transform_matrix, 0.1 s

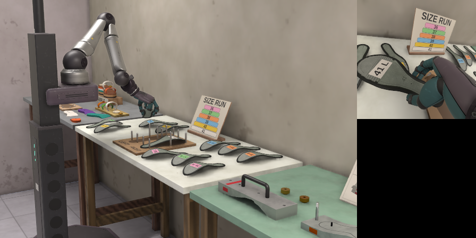R 430 -50 116, 20 19 -96, 81 -58 6, 42, tips 15 16 124, 24 75 125, 6 72 125, -10 42 56, -22 42 51. Base. Camera -700 -2239 601, 50 84 -21, 86 -51 0
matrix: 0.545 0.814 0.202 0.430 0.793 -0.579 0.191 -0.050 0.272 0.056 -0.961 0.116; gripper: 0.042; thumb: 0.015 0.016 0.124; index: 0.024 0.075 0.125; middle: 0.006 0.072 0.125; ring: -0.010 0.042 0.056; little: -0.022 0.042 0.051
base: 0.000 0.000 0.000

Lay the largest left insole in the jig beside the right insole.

matrix: 0.714 0.656 0.245 0.407 0.642 -0.753 0.145 -0.082 0.279 0.054 -0.959 0.119; gripper: 0.027; thumb: 0.017 0.044 0.117; index: 0.022 0.060 0.123; middle: 0.006 0.059 0.121; little: -0.021 0.042 0.051
